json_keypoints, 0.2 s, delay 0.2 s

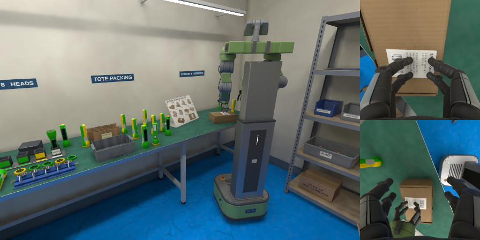R 424 -154 222, 14 0 -99, -99 -3 -14, 112, tips 18 -64 147, 18 64 147, -18 64 147, -18 -64 147. L 487 22 107, -1 0 -100, 100 3 -1, 30, tips 18 24 146, 18 -22 147, -18 -23 146, -18 23 147. Base. Camera -1366 804 654, 94 -13 -32, -15 -99 -1
{"right": {"points": [407.7, -153.9, 340.4, 489.6, -152.4, 230.7, 358.9, -156.0, 212.5], "thumb": [18.1, -63.8, 146.8], "index": [18.4, 64.1, 146.6], "middle": [-18.4, 63.9, 146.6], "ring": [-18.4, -64.3, 147.1]}, "left": {"points": [488.2, 21.8, 227.1, 512.5, 22.4, 107.0, 462.5, 21.1, 107.3], "thumb": [18.4, 23.5, 146.5], "index": [18.4, -22.5, 146.6], "middle": [-18.4, -22.7, 146.3], "ring": [-18.4, 23.2, 146.7]}, "base": [0.0, 0.0, 0.000]}

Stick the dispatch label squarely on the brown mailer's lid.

{"right": {"points": [405.8, -153.6, 340.9, 487.8, -152.1, 231.2, 357.0, -155.7, 213.0], "thumb": [18.1, -63.5, 146.7], "index": [18.4, 63.8, 146.8], "middle": [-18.4, 63.4, 147.0], "ring": [-18.4, -64.6, 147.0]}, "left": {"points": [487.3, 21.9, 212.7, 511.7, 22.4, 92.6, 462.5, 21.2, 92.7], "thumb": [18.3, 23.1, 146.3], "index": [18.4, -22.4, 146.7], "middle": [-18.4, -23.0, 146.4], "ring": [-18.4, 22.5, 146.6]}, "base": [-0.1, 0.1, 0.000]}
